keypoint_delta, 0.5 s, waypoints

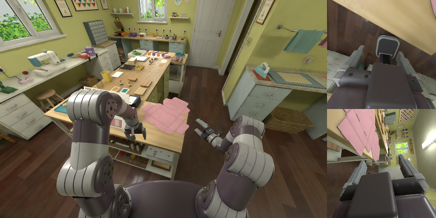R 253 655 496, -49 14 86, -8 -99 12, 94. L -174 628 383, 0 100 0, 100 0 0, 94. Base. Camera 763, 0 70 72, 100 0 0

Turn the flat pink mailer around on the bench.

R496562522496451506504547495 L499501500500499500500499500
